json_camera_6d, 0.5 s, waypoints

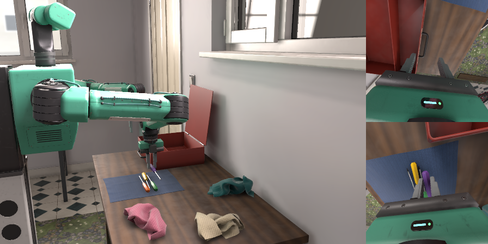R -148 206 1544, 2 97 23, 94 -10 32, 18. L -238 39 1728, 1 97 23, -94 9 -33, 60. Base. Camera 618, -2 -97 -23
{"right": {"position": [-0.148, 0.206, 1.544], "rotation": [-0.337, -0.213, 0.917, 0.941, -0.096, 0.324], "gripper": 0.018}, "left": {"position": [-0.238, 0.039, 1.728], "rotation": [0.340, 0.214, -0.916, -0.940, 0.091, -0.328], "gripper": 0.060}, "base": [0.000, 0.000, 0.000]}

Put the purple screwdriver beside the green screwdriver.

{"right": {"position": [-0.152, 0.226, 1.554], "rotation": [-0.329, -0.210, 0.921, 0.944, -0.085, 0.318], "gripper": 0.000}, "left": {"position": [-0.238, 0.039, 1.729], "rotation": [0.340, 0.214, -0.916, -0.940, 0.091, -0.328], "gripper": 0.060}, "base": [0.000, 0.000, 0.000]}
